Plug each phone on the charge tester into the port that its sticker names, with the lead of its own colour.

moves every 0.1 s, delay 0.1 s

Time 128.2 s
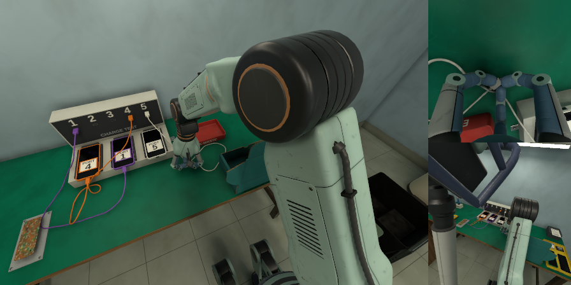C548 R473640342489599491405493531011t500485632i510506630m489509632e521527291

R499500491500503500500m502496499
hold
Rm501497499
Rt500501500i500500501
Ri501500501m500497499
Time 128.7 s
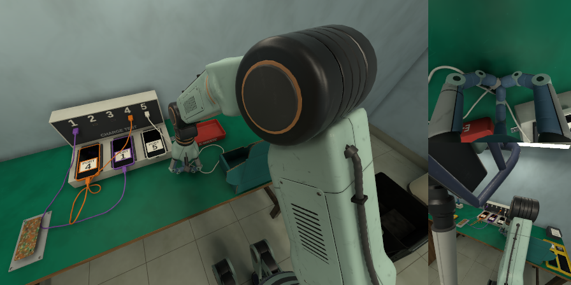C548 R473640339489599491406493534011t500486632i510506630m489509632e521526290

Ri501501501
Rt500499500i503502501m498499500
Rt500496500i505503501m496500500
Ri506503501m495501500
hold
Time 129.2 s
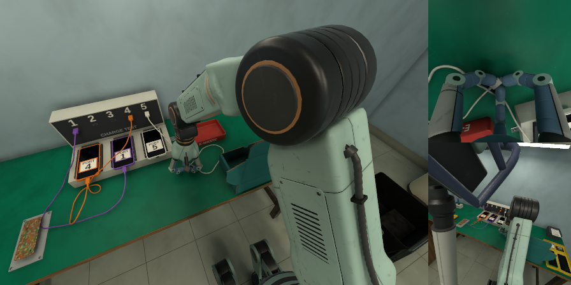C548 R473640339489599491406493534016t500483632i513508632m486509632e521526290

Rm497501500
R499500500
R499498500m500500501
R500493500499500500500
R501486502498500501500m501500500
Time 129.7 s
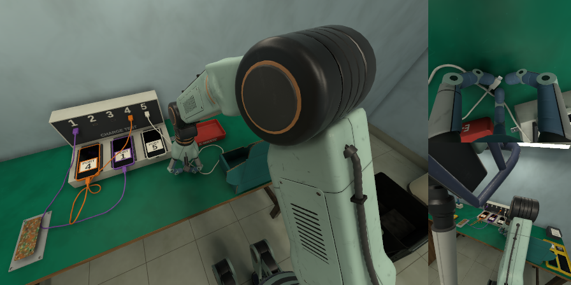C548 R472639339489599491406493535022t500481632i517509633m483510633e521525289

R503482506496501504500
R506478512493501509500
R507479515491500511500
R507484514492499509500
R505490510495500505500
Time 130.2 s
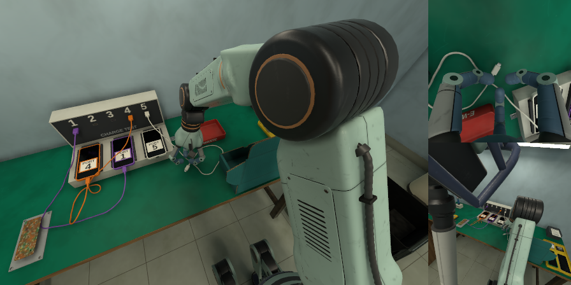C548 R475629344477595481408485536022t500481632i517509633m484510632e525525292

R502496504498500502500
hold
hold
R499505496500495500500
R498509492501488500500
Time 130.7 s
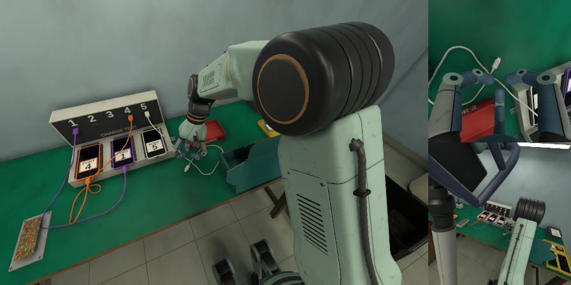C548 R475627346474594478408483535022t500481632i517509633m484510632e526526293

R498512490501483499500
R498514491500480499500
R497515492499481500500
R498516494499484501500
R499515496500491501500
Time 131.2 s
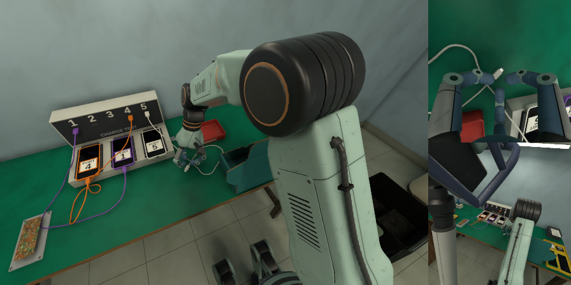C548 R474634341483594470401483504022t500481632i517509633m484510632e521530296

R500513498500497500500
R501509502500497500500
R502504505500494500500
R502501507500493500500
R502500507500494500500
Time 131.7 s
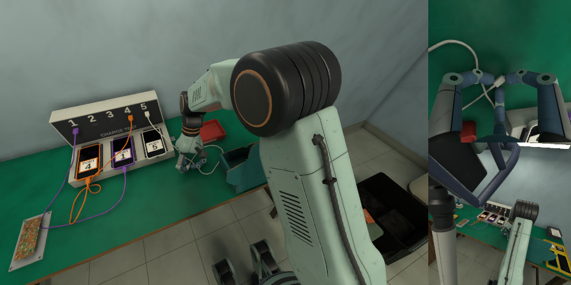C548 R475639341486594469402483493022t500481632i517509633m484510632e520533299

R502500506
R502500504500499500500
R501500502
hold
hold
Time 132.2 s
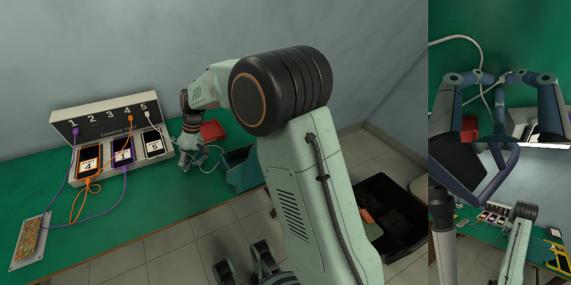C548 R476639344487594468402483489022t500481632i517509633m484510632e520534300

hold
R499501499500499500500t500505500i496498500m504497500
R498503499
R499503499500499500500i496498500m504497500
Rt500504500i496498500m504498500
Rt500504500i496498500m504498500
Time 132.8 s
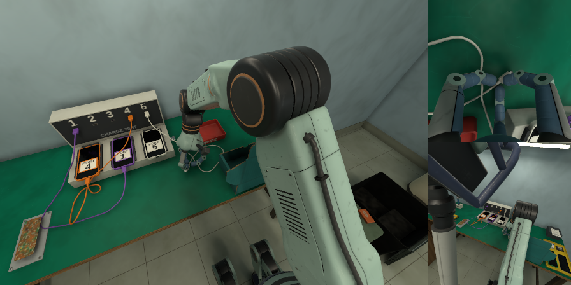C548 R475640343488594468402483488012t500486632i513507633m488507632e519534300

Rt500504500i496498500m504498500
R499502500t500504500i496498500m504498500
Rt500504500i496498500m499500500
R500503500t500502500i496498501m499500500
Rt500500499i501500500m501499499
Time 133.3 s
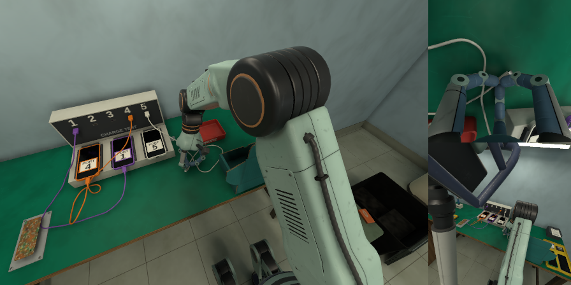C548 R475639343487594468402483488004t500490633i507504631m490506633e519534301

Rt500502498i499499500m505497498
R500502500t500504497i498498498m506496496
R500499500
R500495500i498499499
R500491501t500502499i500500501m503498498
R501490502
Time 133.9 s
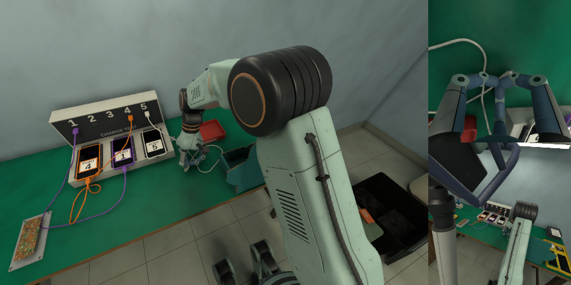C548 R475638344488594468402483488001t500491632i506503630m492505632e520534300

R501488502
R501485503i499500500
R501483503
R501484503
R501490502
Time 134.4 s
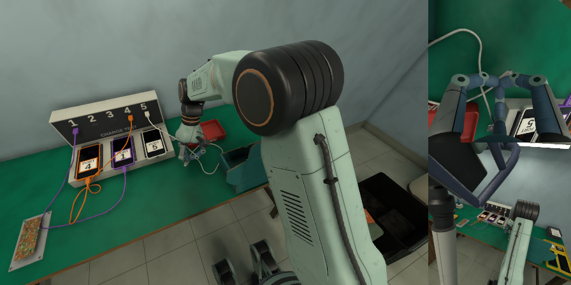C548 R476630345488594468402483488001t500491632i506504630m492505633e521531298

hold
hold
hold
R496497495501502499500t500505497i496498498m506496495
R493494491502506498500t500508495i493496495m510494492
R492493489503513496500t500509494i491495493m512492490
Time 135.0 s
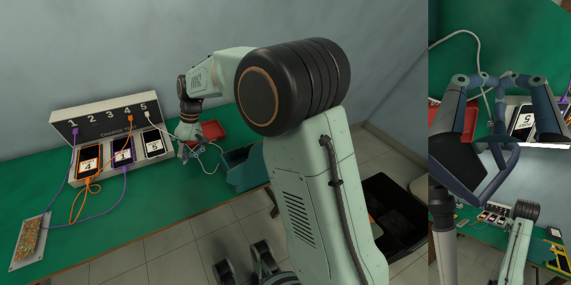C548 R475628343488594470402484491000t500491632i506503630m492505633e521530296

R493494490504520495500m513492490
R493495490504526495500t500509494i491494493
R493495490505529495500
R493495490506531495500t500510493i489494492m514492489
R493495490506531496500t500512491i488493490m515491486
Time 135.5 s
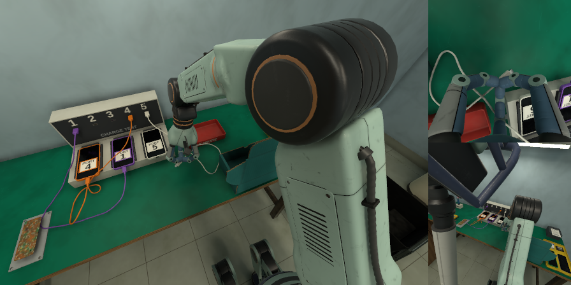C548 R471625338486598485408492537000t500492633i506503630m493505633e524523286

R493496491505532497500t500513490i486492488m517490484
R494497492505532499500i485492487m518489483
R493498493505532500500t500513490
R493498493505532501500
R493499493505531502500
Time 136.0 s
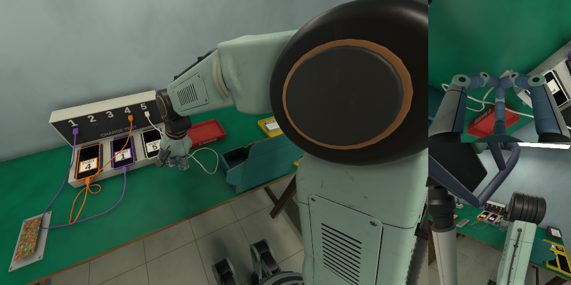C548 R467624335484599504445488582000t500492633i506503631m493505633e527518278

R492499493505532504500
R491501493504532505500
R491501494504531506500
R491502495505531507500
R491503495505531508500
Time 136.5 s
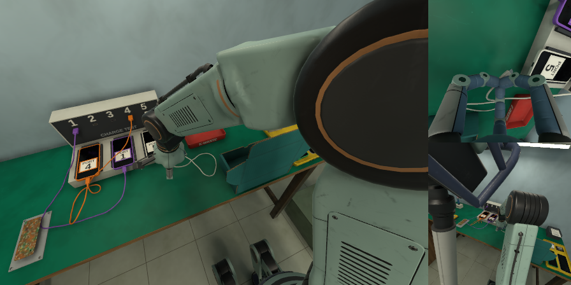C548 R462624332483596523501477597000t500492633i506503631m493505633e529515273

R490504495504531510500
R490504497504529511500
R490504498503527510500
R490505498503524510500
R491505500503520509500
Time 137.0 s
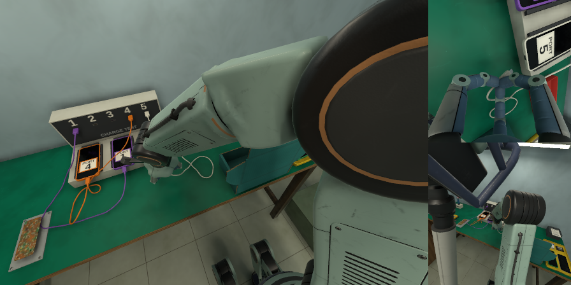C548 R456626331481590539553476581000t500492633i506503631m493505633e526516272

R492506503502515508500
R493507507501509505500t500512491i487492489m516490486
R493507509t500510493i490494492m513491489
R496504507500501500500
hold
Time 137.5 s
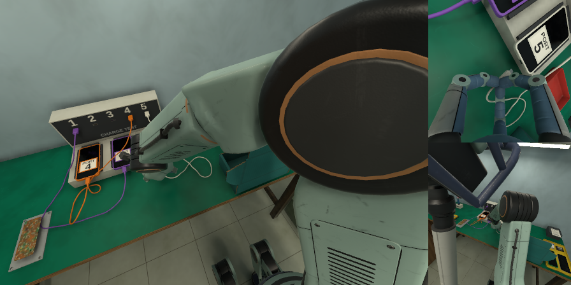C548 R453629334481588544566479572000t500492633i506503631m493505633e522518274

R500500500
hold
hold
R498501504501501498500
R497501508501502496500
R496501509501502496500
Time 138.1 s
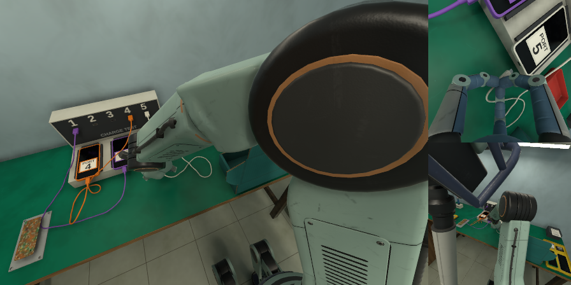C548 R452629336484588545567476571000t500492633i506503631m493505633e520519275

R497500508
R498500504500501499500
hold
hold
hold
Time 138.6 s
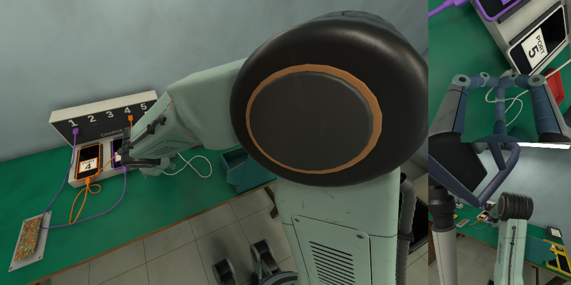C548 R451629338487588545567474569000t500492633i506503631m493505633e518520276

R499500502
R498499504
R498499504
R498500503
R499501503503499501500
R499500504506498502500
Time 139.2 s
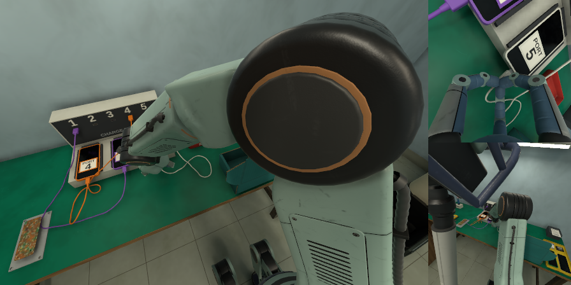C548 R450629340487588546567474569000t500492633i506503631m493505633e517521277

R499500504507497503500t500511492i489493491m514491488
R498500504507497503500t500512491i487493489m516490486
R498500504507497503500t500513490i486492488m517489484
R498500504506497503500t500514489i485491487m518489483
R498500505
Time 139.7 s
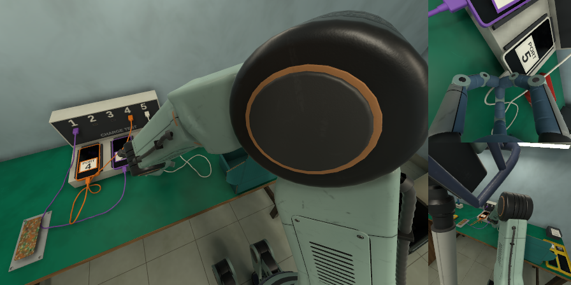C548 R450629341480581555565469569000t500492633i505503631m493505633e518520276

R497500506
hold
hold
hold
R499501502t500513490i487492488m517490485
R499501500t500505494i494497494m509495491
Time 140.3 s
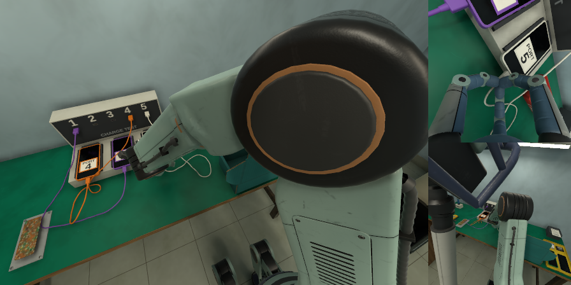C548 R450629341479580556565468569000t500492633i505503631m492505633e518520276

R500501499t500495498i505503499m497501497
R500500498t500489501i511506502m491505500
R501498497t500489502m490505501
R502495497t500493501
R502490495m497502501
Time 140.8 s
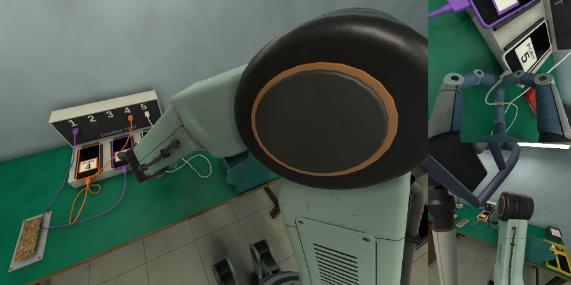C548 R450628340479580556565468569021t500481633i515509632m484509633e519519275

R503484493t500500499
R505477490
R505473488
R504472489
R503476492
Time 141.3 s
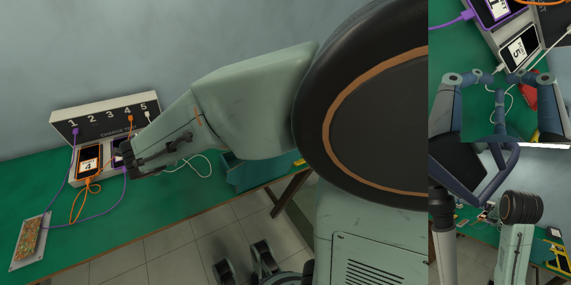C548 R452616335479580556565468569022t500481632i516509633m483510633e528515269

R502485496
hold
R500500500
hold
R501500500t500494501i505503500m495503500
R509500501498498498500t500492501i507504500m494504500
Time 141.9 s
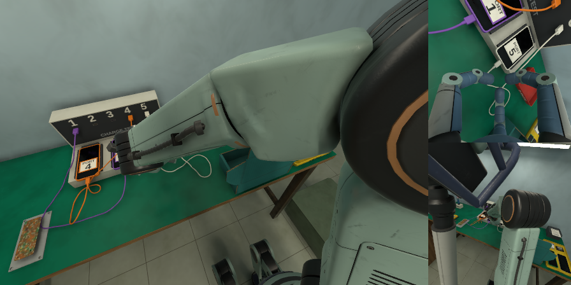C548 R453612334479580556565468569024t500480632i517510633m482510633e531513268

R519499503495497496500t500493500
R528498504491494492500
R534498505487491489500
R537498506483488487500
R538498506480486486500
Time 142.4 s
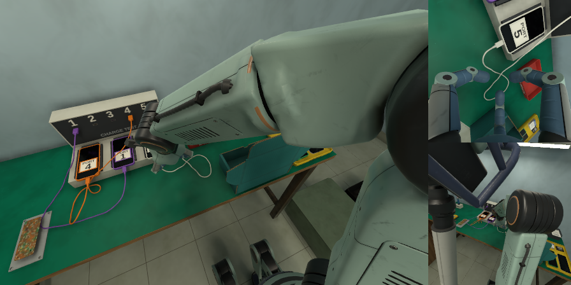C548 R469612335486592537549474583038t500473632i523513633m477514633e537512266

R539499505478484486500
R540500505477483487500
R541501505478484489500
R542503504479485491500
R541506503483488493500
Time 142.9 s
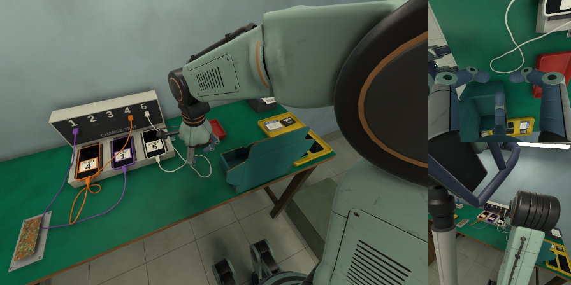C548 R491612336501600496519504598038t500473632i523513633m477514633e534514273

R539508501489492495500
R533508499495496497500
R527507498
R520506499
R513505500
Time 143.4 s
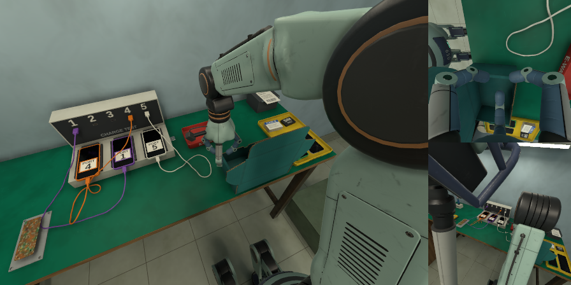C548 R507616336506599486512514598038t500473632i523513633m477514633e536515275

R507503500
hold
hold
hold
R500509496
R501520492
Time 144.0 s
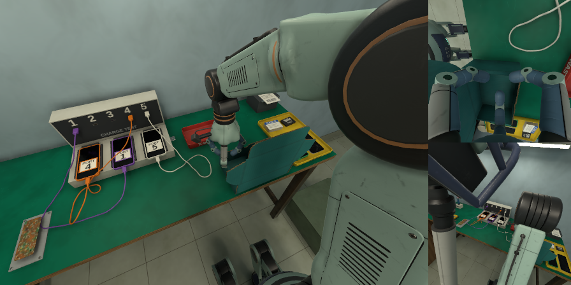C548 R509617335506599486512513598038t500473632i523513633m477514633e536515275

R501526492
R500527494
R500522497
R500516499
R500508500
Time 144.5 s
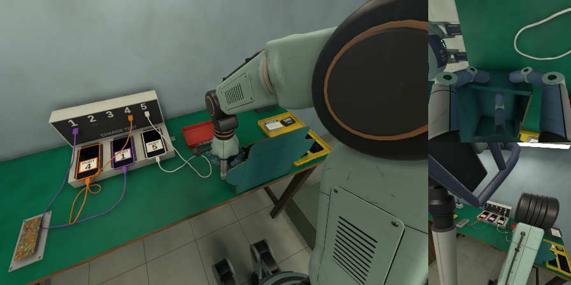C548 R510630332506599486512513598038t500473632i523513633m477514633e534516278

hold
hold
Rt500507500i494497499m506496499
Rt500513500i489494499m511493499
Rt500512500i489494500
Rt500509500i494497500m504497500
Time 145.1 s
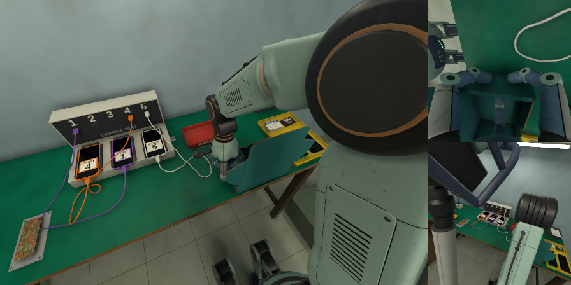C548 R510631332506599486512513598022t500481633i516510632m484510633e534517279

Rt500501500i496497500m499500500
Rt500502500i500499500m499501500
Rt500499499i498499499m503498499
Rt500501498i496498497m506496497
Ri497499498m505497498
Rt500501499
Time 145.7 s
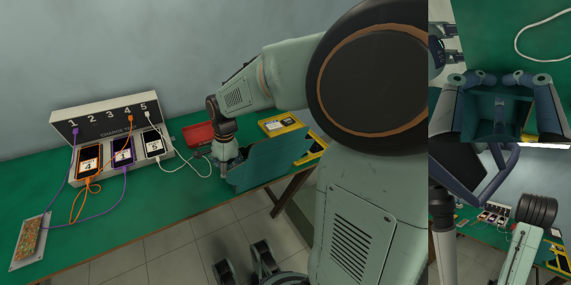C548 R510631332506599486512513598013t500485632i511505632m486507633e534517279

Ri497499499m504498498
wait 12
R494500497
R488500495
R481499492
R475499490
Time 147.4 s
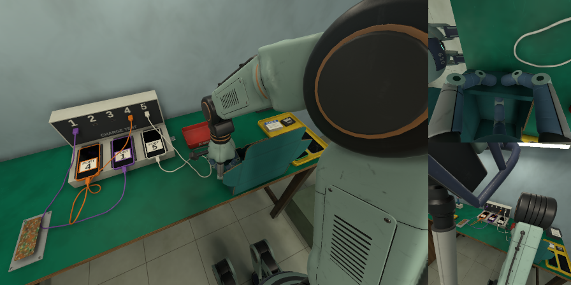C548 R505631330506599486512513598012t500485632i511505632m486507633e533517278

R469500487
R465500486
R462499485
R462500484
R461500484
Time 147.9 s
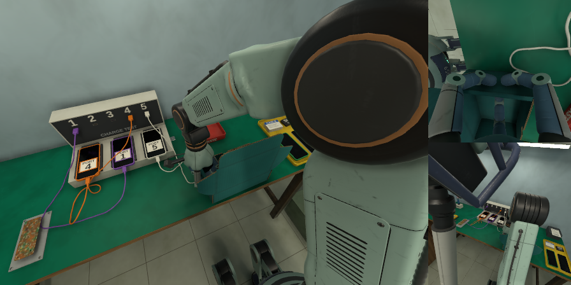C548 R486631323507599486512513598012t500485632i511505632m486507633e527518279

R462500485
R462500484
R462500484
R462500485
R462500485
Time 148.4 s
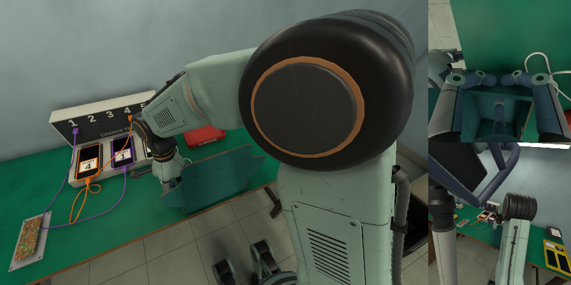C548 R465631314507599486512513598012t500485632i511505632m486507633e518522280

R462500485i497501499
R462500485
R462500484
R463500485
R466500486i497500499
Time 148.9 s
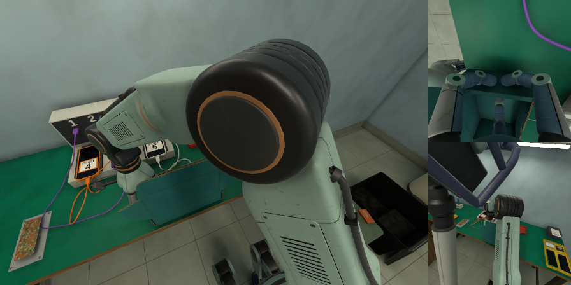C548 R444631306507599486512513598012t500485632i511505632m486507633e507527280

R469500488
R474500489
R478500491
R483500493
R487500495
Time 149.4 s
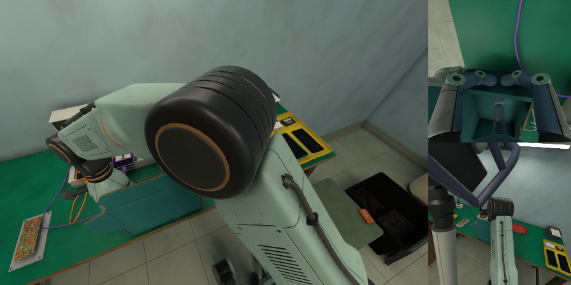C548 R430631301506599486512513598012t500485632i511505632m486507633e498532279

R493501497
hold
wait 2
Ri498500499
Rt500498500i502502499m501501499
Rt500494501i507505501m496503500
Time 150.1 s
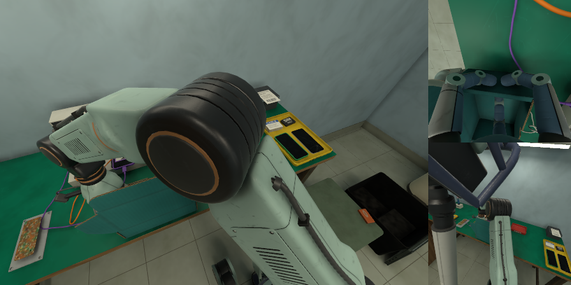C548 R428631300506599486512513598013t500485632i511505632m486507633e497533279

Rt500492501i509506501m494504500
Rt500493501m494504500
Rt500497500i504503500
hold
hold
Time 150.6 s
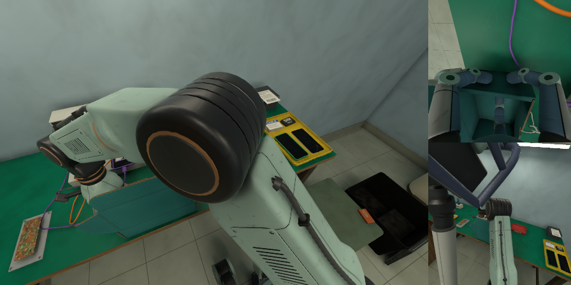C548 R428631300506599486512513598031t500477633i520512633m480512633e497533279

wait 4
R500499500m501500500
R500496500
R500491501
R499484502
R498475502
R497466503
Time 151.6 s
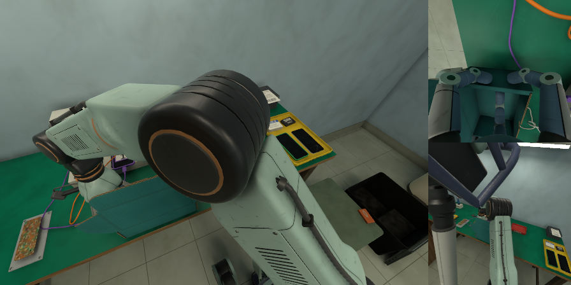C548 R428626300506599486512513598030t500477633i520512633m480512633e499531278

R496459503
R493453504
R491454504
R490457504
R491464503
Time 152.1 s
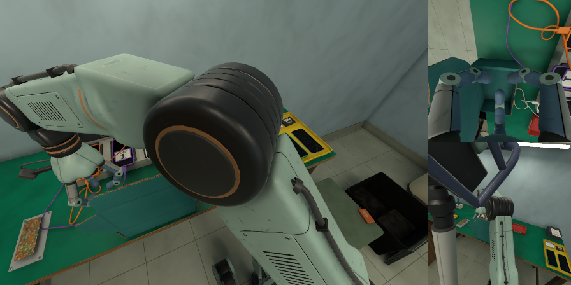C548 R425602302506599486512513598030t500477633i520512633m480512633e499530277

R491468502
R492474501
R493481501
R495487501
R498494501
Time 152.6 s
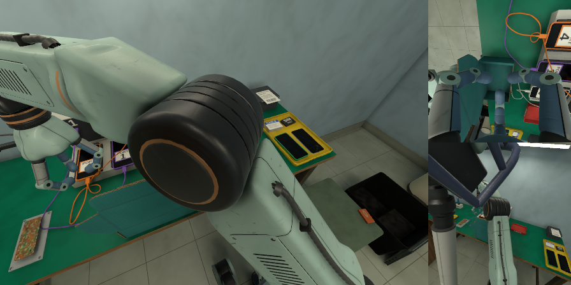C548 R421587303506599486512513598030t500477633i520512633m480512633e495533277

hold
hold
hold
hold
hold
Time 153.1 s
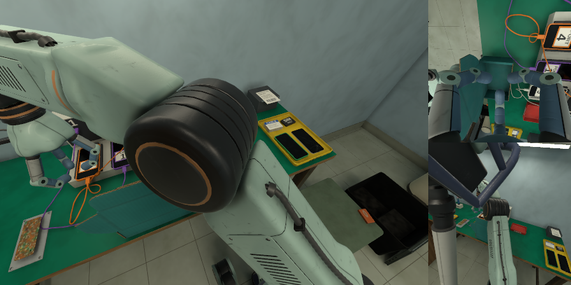C548 R420586303506599486512513598030t500477633i520512633m480512633e495534277

hold
hold
hold
hold
hold
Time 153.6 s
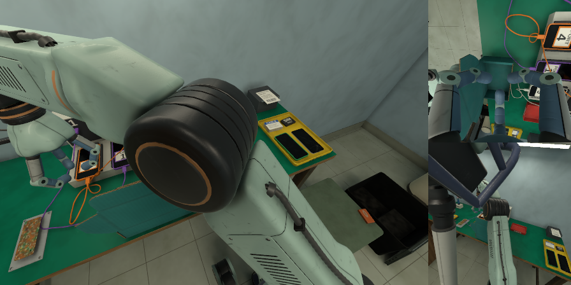C548 R420587303506599486512513598030t500477633i520512633m480512633e495534277

done
